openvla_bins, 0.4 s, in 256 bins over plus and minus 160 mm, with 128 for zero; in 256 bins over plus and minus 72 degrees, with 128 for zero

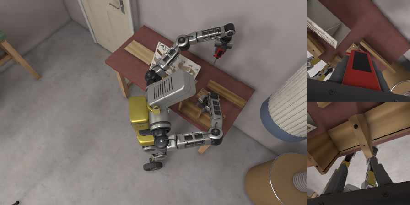R 344 41 1507, -19 37 91, 65 74 -17, 50. L 461 -354 1425, 0 42 91, 99 16 -7, 42. Base. Camera 1580, -2 -43 -90

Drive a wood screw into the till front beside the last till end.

153 119 144 124 138 106 115 128 128 128 128 128 128 74 128 128 128
